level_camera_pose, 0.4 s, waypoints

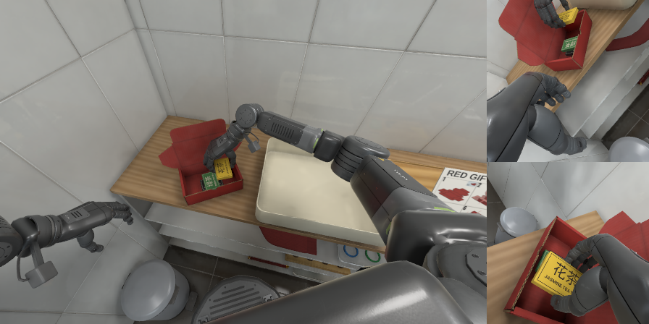R -75 539 421, 0 100 1, -96 0 -27, 51, tips 15 12 125, 20 77 125, 4 77 125, -13 77 122, -27 74 109. L -333 498 172, -2 100 1, -54 0 -84, 68, tips 15 -5 125, 21 -88 126, 4 -88 126, -13 -88 122, -28 -91 109. Base. Head -15 50. Camera 1450, 0 77 64, 100 0 0
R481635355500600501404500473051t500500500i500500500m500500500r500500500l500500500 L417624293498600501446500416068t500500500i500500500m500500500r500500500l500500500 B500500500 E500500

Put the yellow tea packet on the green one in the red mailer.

R470637353500600500406500466036t500514499i501493499m500497499r500497500 Lt500501500l500500501
